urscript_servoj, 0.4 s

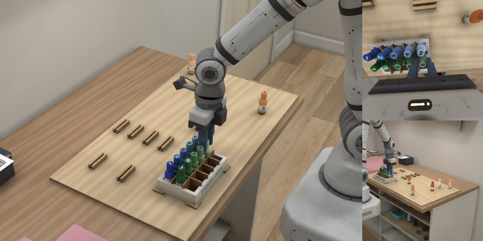R joints -26 10 129 0 41 24, 401 164 84, 0 0 -100, 4 -100 0, 21. Torso joints 405. Camera -103 1093 894, 43 -69 -58, -84 -55 3
servoj([-0.4497, 0.1786, 2.2492, -0.0026, 0.7155, 0.4109])
rq_move(207)
set_torso([0.405])

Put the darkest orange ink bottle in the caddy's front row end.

servoj([-0.4383, 0.1284, 2.2185, -0.0020, 0.7961, 0.3990])
